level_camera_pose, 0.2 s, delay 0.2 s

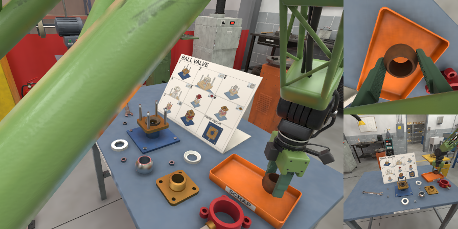R 295 415 385, 0 100 0, -13 0 -99, 57. Base. Camera 466, 2 48 88, 100 -5 0
R574604346500600500487500401057 B500500500

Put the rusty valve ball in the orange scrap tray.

R574611346500600500487500401048
